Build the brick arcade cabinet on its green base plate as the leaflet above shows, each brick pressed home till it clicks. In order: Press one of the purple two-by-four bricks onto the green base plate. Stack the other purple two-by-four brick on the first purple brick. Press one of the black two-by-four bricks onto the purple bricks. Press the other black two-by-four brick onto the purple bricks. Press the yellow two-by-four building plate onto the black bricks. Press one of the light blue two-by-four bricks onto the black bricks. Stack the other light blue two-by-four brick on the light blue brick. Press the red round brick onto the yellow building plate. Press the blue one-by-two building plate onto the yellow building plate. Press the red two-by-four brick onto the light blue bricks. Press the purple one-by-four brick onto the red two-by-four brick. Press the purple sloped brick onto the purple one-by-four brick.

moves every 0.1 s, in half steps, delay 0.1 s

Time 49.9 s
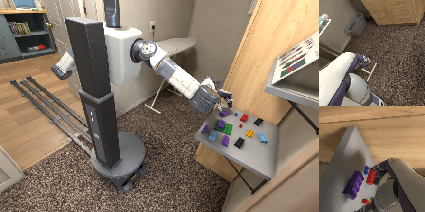C537 R619638444539571441583500556084t515491624i521603625m505577623r490541566l479539559e554584382 L413655559500600500405500468096t515512623i521394624m504394625r487393622l472396602e339625493

Rm500512499
hold
hold
hold
R502494498512500508500t500508501i500495501m500494500
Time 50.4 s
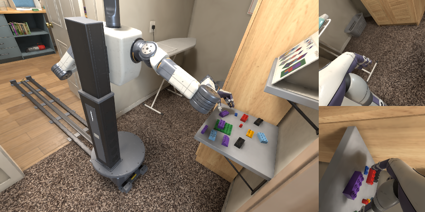C537 R619638444539571441583500556096t515488623i523605624m506606625r490541566l479539559e554584382 L413655559500600500405500468096t515512623i521394624m504394625r487393622l472396602e339625493

R505490495526500517500
R505492493538500525500i500494500m500494500
R504498491545500529500t500503500i500499500m500499500
R506504491547500531500t500508502i500496501m500496501r500500499l500500499e459530478
R507508492550500532500t500500501i500499500m500497500r500499500l501500500e466522485
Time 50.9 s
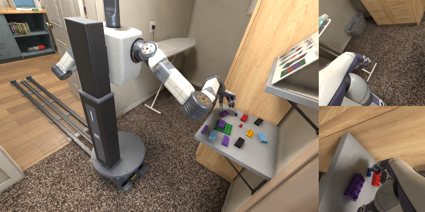C537 R619638443525589462583500556088t515496624i523599625m506600625r490541566l479539559e545592377 L413655559500600500405500468096t515512623i521394624m504394625r487393622l472396602e339625493

R507512492550500532500t500498500
R507514492545500529500r500500501l500500501
R503510495528500518500
hold
hold
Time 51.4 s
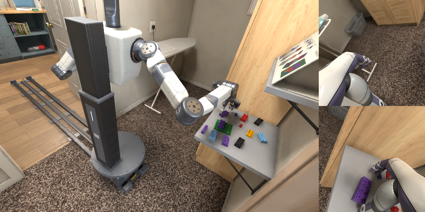C537 R620641443501600499583500556086t515496625i523598625m506597625r490540566l479539560e538597375 L413655559500600500405500468096t515512623i521394624m504394625r487393622l472396602e339625493

R500500500500500500500
R500500500
hold
R500502500t500504500i500495500m500495500
R500512500
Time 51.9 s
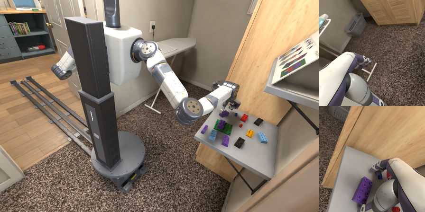C537 R620641443500600500583500556086t515496625i523597625m506597625r490540566l478539560e538597375 L413655559500600500405500468096t515512623i521394624m504394625r487393622l472396602e339625493

R500522498t500504500i501495500m500495500
R500526498t500504500i501495500m500495500
R500522500t500504500i500495500m500495500
R500516500t500504500i500495500m500495500
R500508500t500504500i500495500m501495500
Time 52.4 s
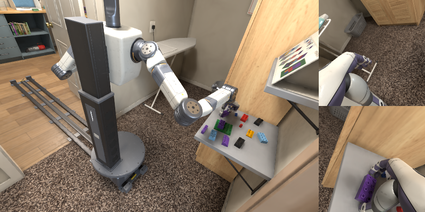C537 R620646443500600500583500556070t515503625i524589625m506588625r490540566l478539560e538599375 L413655559500600500405500468096t515512623i521394624m504394625r487393622l472396602e339625493

Rt500504500i500495500m501495500
R500500500t500504500i500495500m500495500
Rt500504500i500495500m500495500
Rt500499500i500495500m499500500
Rt500514499i499493500m500494499r500500498l500500499
Rt502531496i499487499m500487497r500500497l501500497
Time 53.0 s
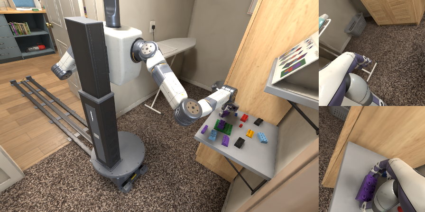C537 R620647443500600500583500556061t515506625i524582625m506582625r490540566l478539560e538599375 L413655559500600500405500468096t515512623i521394624m504394625r487393622l472396602e339625493

Rt503544490i498481497m500481495r500500497
Rm499480495r500500497l501501497
R500496498t503543489i498477496m499477494r500500497l501501497
R498476490500496500500r500500497
R495452477500490500500r500500497l500500498
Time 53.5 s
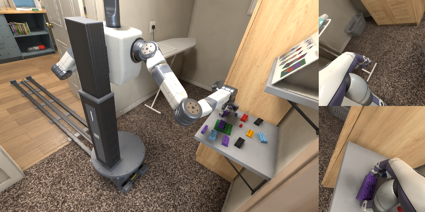C537 R620646442500600500583500556057t515509624i523581626m506582625r490540562l479540556e538599375 L413655559500600500405500468096t515512623i521394624m504394625r487393622l472396602e339625493

R488442445500476500500e473496479
R479446412500462500500t504543489r500501497l500500498e459514480
R475466391500454500500e455516481
R474490389500452502500
R481514410500462502500r499501498l500501499
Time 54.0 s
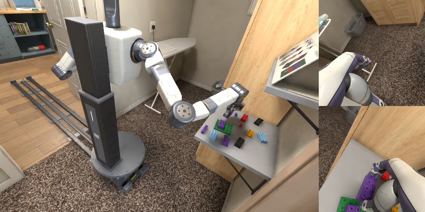C537 R616634425501600500566499575057t515509625i524581626m506581625r490541558l479540553e530600370 L413655559500600500405500468096t515512623i521394624m504394625r487393622l472396602e339625493

R487528439500474500500
R494522471500486500500
R498508490r500502499l500501499
hold
R500500500498500500500
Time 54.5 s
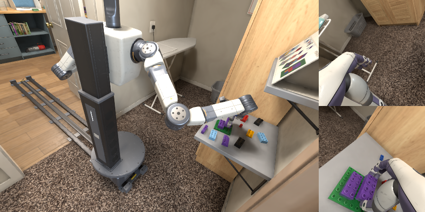C537 R613638411500600501549499587057t515509625i524581626m506581625r490542556l478541552e526601369 L413655559500600500405500468096t515512623i521394624m504394625r487393622l472396602e339625493

R500502500
R502510498
R502520498500500502500
R502524498
R500522500
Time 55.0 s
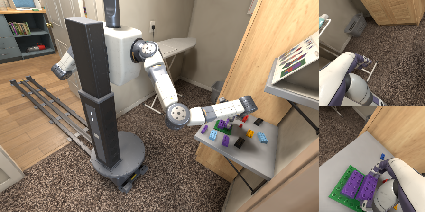C537 R613640411499600500549500587057t515509625i524581626m506581625r490543556l478542551e526601369 L413655559500600500405500468096t515512623i521394624m504394625r487393622l472396602e339625493

R496516501
R496510501
R498506502
R500504502
R500506500
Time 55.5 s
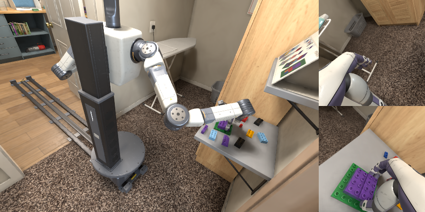C537 R612644411499600500549500587057t515509625i524581626m506581625r490543556l478542551e525603370 L413655559500600500405500468096t515512623i521394624m504394625r487393622l472396602e339625493

R500508498
R500514498
R500522498
R500528498
R500534498
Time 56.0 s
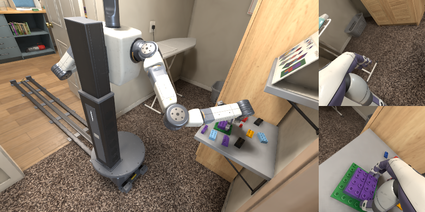C537 R613645411500600501549499587057t515509625i524581625m506581625r490543556l478542551e525603370 L413655559500600500405500468096t515512623i521394624m504394625r487393622l472396602e339625493

R502536498
R499532496
R499532496
R501530496
R499522496
R499512496
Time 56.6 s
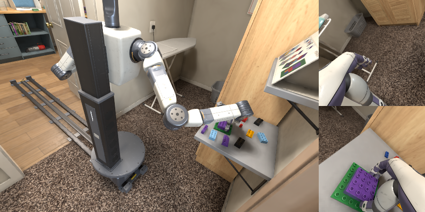C537 R613646411500600501549499587057t515507624i523579625m506579624r490543556l478542551e526604371 L413655559500600500405500468096t515512623i521394624m504394625r487393622l472396602e339625493

R499508496
R499504496
hold
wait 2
R500504498t501523498i499489499m500489498
R500502498t501500500i500499500m500499500
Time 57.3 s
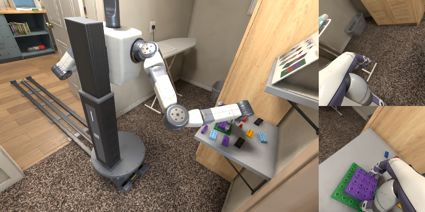C537 R613645411500600501549499587057t515508624i524580625m506580625r490543556l478542551e525604370 L413655559500600500405500468096t515512623i521394624m504394625r487393622l472396602e339625493

R500500498t500498500i500502500m500502500
R500498498t500497500i500504500m500504500
R500490500t500493499i500510500m500510500r500499502l500499501
R500482500t500495500i500509500r500496503l500500503
R500476500t500499500i500505500r500499505l500499503
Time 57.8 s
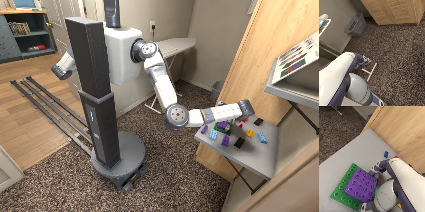C537 R613644411499600500549500587071t516501624i524587626m506587625r490542557l478541552e525603370 L413655559500600500405500468096t515512623i521394624m504394625r487393622l472396602e339625493

R500476500t500503501m500501501r500499503l501498506
R500484500t500503500r500501505
Rt500502500l500500503
Rr500501503l500500502
Rr500500502
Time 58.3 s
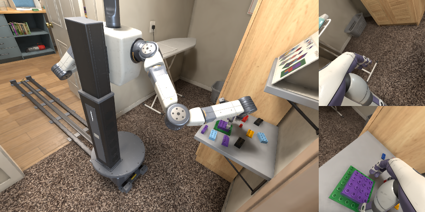C537 R613640411499600500549500587072t515503624i524590626m506590626r490541563l478540558e526602370 L413655559500600500405500468096t515512623i521394624m504394625r487393622l472396602e339625493

R502498502500502500500t500505500i500496500m500495500r500499502
R520488506502514502500l501500501e512488499
R539478510503528505500t500505500i500496500m500495500
R554480515506544507500t499504500i500496500m500495500
R563486517508558509500t499504500i500496500
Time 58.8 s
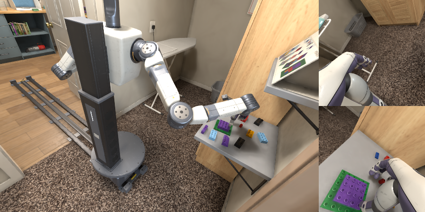C537 R618637412497600502561500580062t516508624i524586626m506585626r490540566l479539560e529600370 L413655559500600500405500468096t515512623i521394624m504394625r487393622l472396602e339625493

R567490518510564508500t499500500i500500499m500499500
R567494518512566508500t501510500i500496500m500495499r500500499l500500499
R567496518511566506500t500502500i500498500m500499499r500500501l500499500
R567498518511564504500t501509499i500494500m500495499r500500499l500500499
R565500519513564501500t500497500i500499500m500502500r500500501l500500501
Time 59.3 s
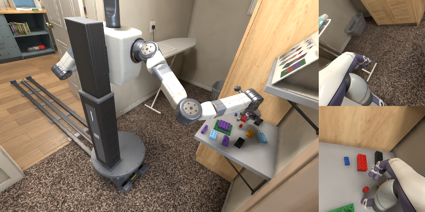C537 R636635418494599515595500532051t515515625i524581625m506580625r490540566l479539559e538598375 L413655559500600500405500468096t515512623i521394624m504394625r487393622l472396602e339625493

R565502519515566501500i500501500e536488523
R563502519514566499500
R563504519514564497500
R563506519514564497500
R564508521513566495500
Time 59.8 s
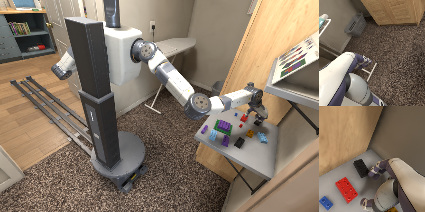C537 R653636423507596528597500474054t515512625i524581625m506581625r490540566l479539560e548595382 L413655559500600500405500468096t515512623i521394624m504394625r487393622l472396602e339625493

R562512522511566494500
R560514520510562492500
R552518515509552492500
R544524513507540494500
R526518509503524497500e521502542
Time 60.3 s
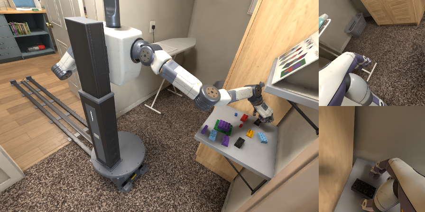C537 R670639428528592528570500428054t515512625i524581625m506581625r490540566l479539560e562592396 L413655559500600500405500468096t515512623i521394624m504394625r487393622l472396602e339625493

R509508506
hold
hold
hold
hold
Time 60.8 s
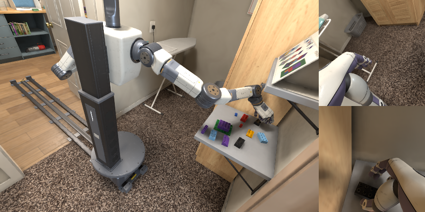C537 R672641429531591526565500424054t515512625i524581625m506581625r490540566l479539560e564592402 L413655559500600500405500468096t515512623i521394624m504394625r487393622l472396602e339625493

R500512500t500505500i500495500m500495500
R498524500
R498530500t500505500i500495500m500495500
R500526500t500504500i500495500m500495500
R502516500t500504500i500495500m500495500
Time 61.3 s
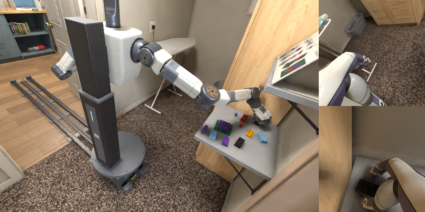C537 R672646429530591527565500424044t515517625i524576625m506576625r490540566l479539560e564594403 L413655559500600500405500468096t515512623i521394624m504394625r487393622l472396602e339625493

R500508500t500504500i500495500m500495500
Rt500504500i500495500m500496500
Rt500505500i500495500m500496500
R500500500t500505500i500495500m500496500
Rt500505500i500495500m500496500
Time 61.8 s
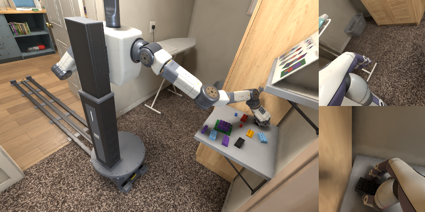C537 R672647429531591526565500424031t515523625i524568625m506569625r490540566l479539560e564595404 L413655559500600500405500468096t515512623i521394624m504394625r487393622l472396602e339625493

Rt500501500i500499500m500501500
Rt501516496i499493498m500494498r500500498l500500498
Rt502531489i498486495m499487494r500500497
Rt504540482i497480493m499481492l501500497
R500498500500498500500r500500497l501501497
R500482498500484500500t505538483i497479493m500480492r500500497
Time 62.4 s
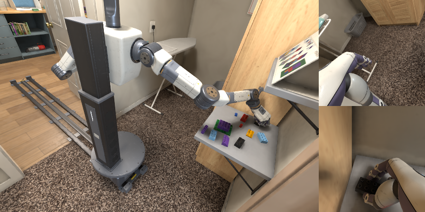C537 R672647429531591526565500424026t515527624i523567625m506567625r490540564l479539558e564595404 L413655559500600500405500468096t515512623i521394624m504394625r487393622l472396602e339625493

R499466496500466500500i498478492r500500497l501500498
R493464495500450500500r500500497l500500498
R483470496500440500500
R467476491500436500500r500501497l500500498
R454478487500434500500
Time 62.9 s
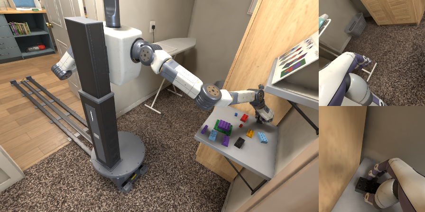C537 R670641428520592535587500450025t515527624i525567625m508567625r490540560l479540554e561589394 L413655559500600500405500468096t515512623i521394624m504394625r487393622l472396602e339625493

R441482484500434500500m497480491r500501498l500501498
R435482483502434500500
R427486483502432500500r499501498
R423490484500432500500
R417492483500432500500r499501499l500501499
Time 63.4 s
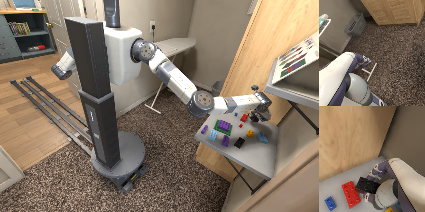C537 R653636425497591541600500508025t515527624i524567625m506567625r490542557l478541552e551594383 L413655559500600500405500468096t515512623i521394624m504394625r487393622l472396602e339625493

R413494484500434502500
R408498483500432502500
R406502483500432502500
R406508483500434502500
R409514485498438502500e483500485
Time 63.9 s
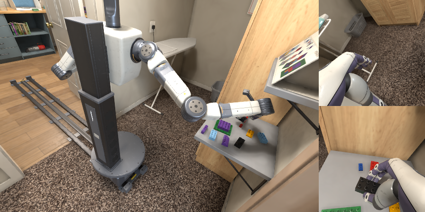C537 R629634420475592531577499564025t515527624i524567625m506567625r490542556l478542551e544598380 L413655559500600500405500468096t515512623i521394624m504394625r487393622l472396602e339625493

R424520488498452502500
R441524490498468502500
R468518495
R489508498500496502500
hold
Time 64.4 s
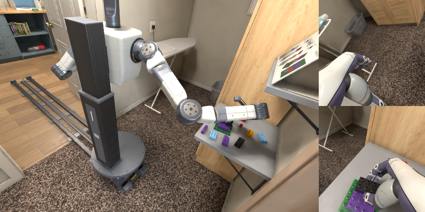C537 R612638416466592520549500587025t515527624i524567625m506567625r490542556l478542551e539600376 L413655559500600500405500468096t515512623i521394624m504394625r487393622l472396602e339625493

hold
R496502499502500500500
R493502495504502499500
R495504495
R498506498
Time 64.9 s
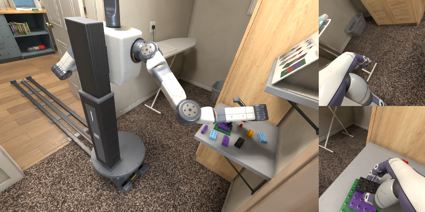C537 R611639416466591521550499587025t515527624i524567625m506567625r490542556l478542551e538601376 L413655559500600500405500468096t515512623i521394624m504394625r487393622l472396602e339625493

R500508502
R500508502
R500506500
R500508498
R500514498
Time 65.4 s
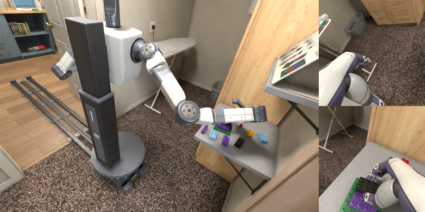C537 R611640416466591522550498587025t515527624i524567625m505567625r490542556l478542551e537602376 L413655559500600500405500468096t515512623i521394624m504394625r487393622l472396602e339625493

R500522498
R500528498
R500534498
R500532498
R498534498t503539483i497480493m500482493r500501500
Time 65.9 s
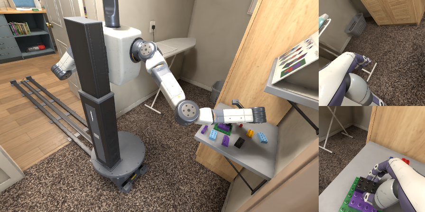C537 R611641416466591522550497587025t517526624i524566625m506567624r490542556l478542551e538602377 L413655559500600500405500468096t515512623i521394624m504394625r487393622l472396602e339625493

hold
R498532498
R498524498
R498514498
R498510498
R498506498
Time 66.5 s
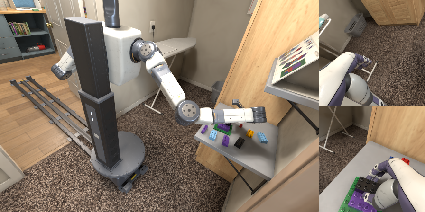C537 R611641416466591522550498587025t517526624i525566625m507567625r490543556l478542551e538602377 L413655559500600500405500468096t515512623i521394624m504394625r487393622l472396602e339625493

hold
hold
R500516498502500500500
R500526500504500501500
R500534498
R500542498
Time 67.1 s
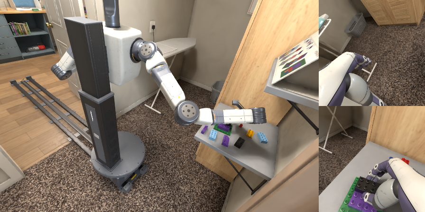C537 R611641416466591524550496587025t517527624i525567625m507567625r490543556l478542551e538603377 L413655559500600500405500468096t515512623i521394624m504394625r487393622l472396602e339625493

hold
R498540498500500502500
R498530498
R498520500
R498514500
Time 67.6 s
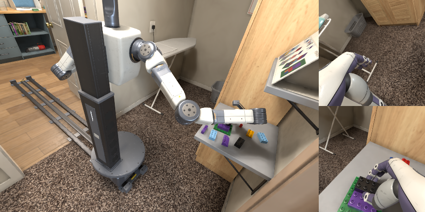C537 R611641416466591523549496587025t518527624i525567625m507567625r490543556l478542551e539602378 L413655559500600500405500468096t515512623i521394624m504394625r487393622l472396602e339625493

R498508500
hold
R500508500
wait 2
Rt501521494i498489497m499490497
R500506500t500501500i500499500m500499500
R500504500t500498500i500502500m500502500
